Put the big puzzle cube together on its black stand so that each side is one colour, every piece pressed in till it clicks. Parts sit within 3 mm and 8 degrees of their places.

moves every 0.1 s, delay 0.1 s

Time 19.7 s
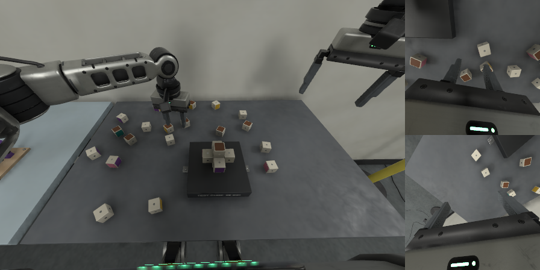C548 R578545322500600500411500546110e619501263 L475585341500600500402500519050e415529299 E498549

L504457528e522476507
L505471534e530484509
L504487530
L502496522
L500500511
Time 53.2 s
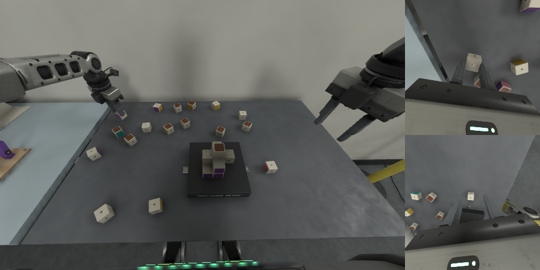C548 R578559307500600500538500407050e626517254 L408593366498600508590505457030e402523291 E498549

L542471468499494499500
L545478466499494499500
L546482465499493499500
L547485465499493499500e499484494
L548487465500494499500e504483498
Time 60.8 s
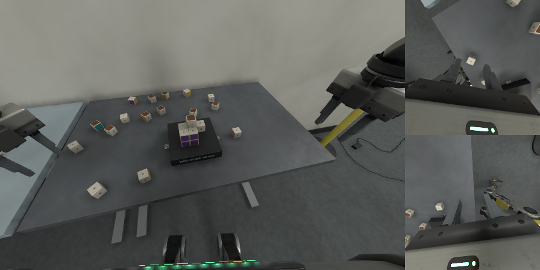C548 R578559307500600500537500407050e626517254 L405569290500600500541500591050e369529229 E498549

hold
hold
hold
L499500499500510500500
L498500498500522500500
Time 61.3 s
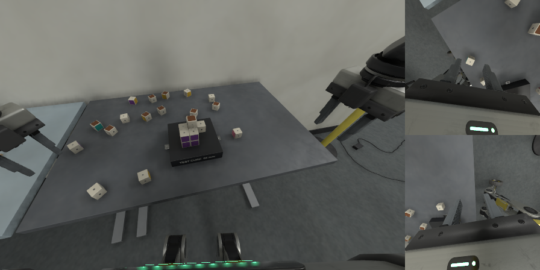C548 R578559307500600500537500407050e626516254 L405569290500600500541500591050e369529229 E498549

L497500497500534500500
L497501496500541500500
L497507496500544500500
L497514497500546500500
L498521498500546500500
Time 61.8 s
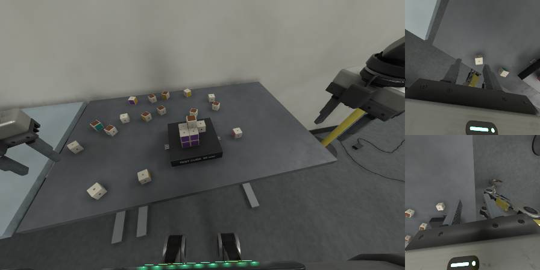C548 R578559307500600500537500407050e626516254 L404570289500600500583500557050e370531227 E498549

L499527498500545500500
L499531498501545500500
L499533499501545500500
L499532499500539500500
L500529500500531501500
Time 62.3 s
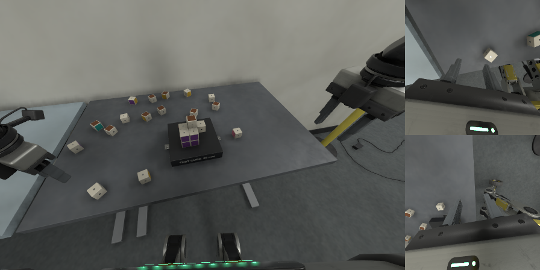C548 R578559307500600500537500407050e626516254 L403585287501600500594499467050e370532223 E498549

L500522500500518500500
L500514499500506500500
L500507500
L500502500
hold
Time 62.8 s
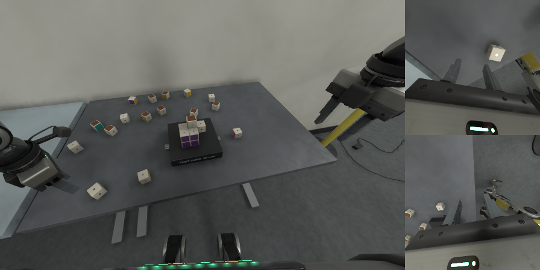C548 R578559307500600500537500407050e626516254 L403596287500600500581500441050e370531224 E498549

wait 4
L500500501
hold
hold
hold
L513498495
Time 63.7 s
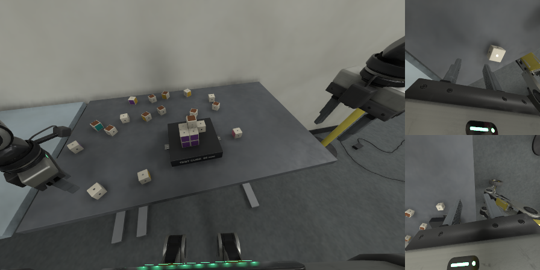C548 R578559307500600500537500407050e626516254 L403596287500600500581500441050e370531224 E498549

L525496491
L530497489500499500500
L528499489
L517502493
L506504498
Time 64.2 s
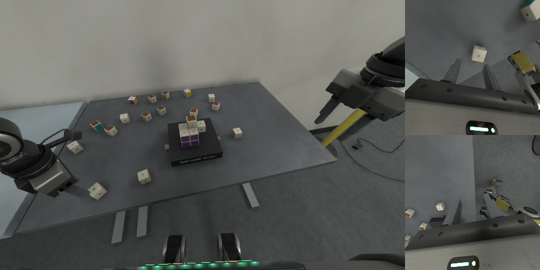C548 R578559307500600500537500407050e626516254 L414595283500600500581500442050e369530228 E498549

hold
hold
hold
L500510499
L501520499
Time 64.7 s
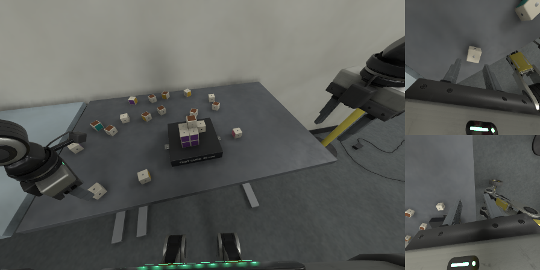C548 R578559307500600500537500407050e626516254 L416596283500600500581500442050e369529229 E498549

L501520499
L500513500501500500500
L500508500
L500504500500500500470
hold
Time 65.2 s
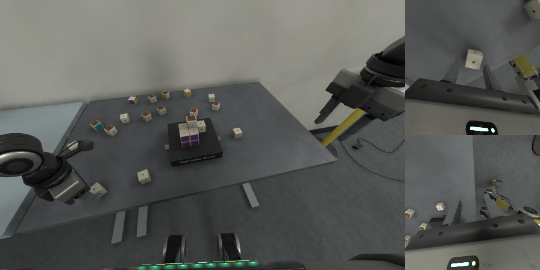C548 R578559307500600500537500407050e626516254 L416604282500600500581500442050e369529231 E498549

L500500500
hold
L500498500
L501486501500503500500
L504471504500508500500
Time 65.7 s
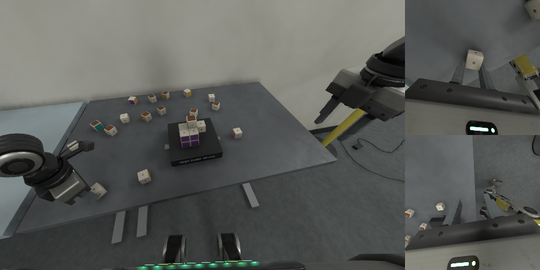C548 R578559307500600500537500407050e626516254 L416604282500600500581500442030e369529231 E498549

L513461513500517500500
L523458525500526500500
L532465535500532500500e508479557
L537476541500535500500e516479565
L540489543500537500500e524481566
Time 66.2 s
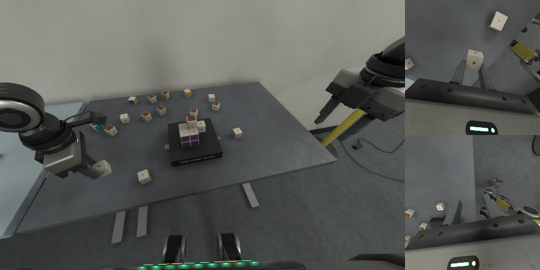C548 R578559307500600500537500407050e626516254 L425585292500600500555501416030e371523245 E498549

L541496545500537500500e530483562
L541499546500537499500e535487556
L540500548501536499500
L538500549501536499500
L537500549501536500500
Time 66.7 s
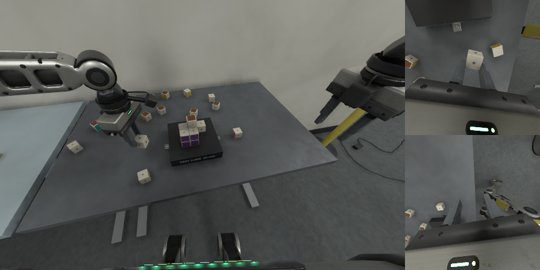C548 R578558307500600500537500407050e626516254 L449582319500600499482499402030e388514278 E498549

L536501549501535500500
L535501550501535500500
L533500550501534500500e549504528
L533500549502534500500
L533500546502533500500
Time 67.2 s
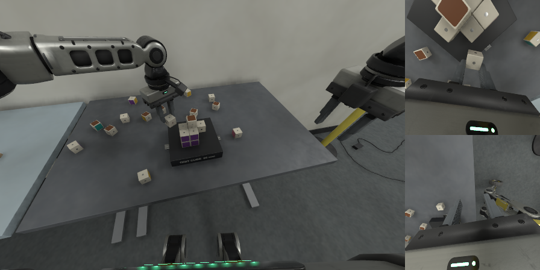C548 R578558307500600500537500407050e626516254 L467582343500600499429499429030e413517297 E498549

L533501540501532500500
L530501521501527500500
L524501502502521500500
L512505497502512500500
L503510499
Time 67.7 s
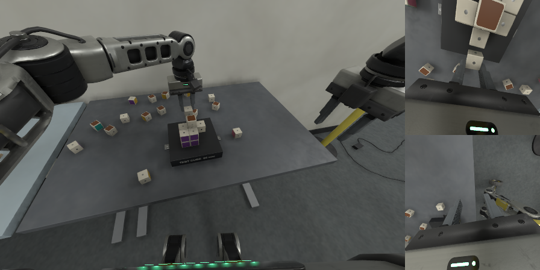C548 R578559307500600500537500407050e626516254 L485582357500600500402500478030e436521304 E498549

L500509501
hold
L499500500
hold
L499502500
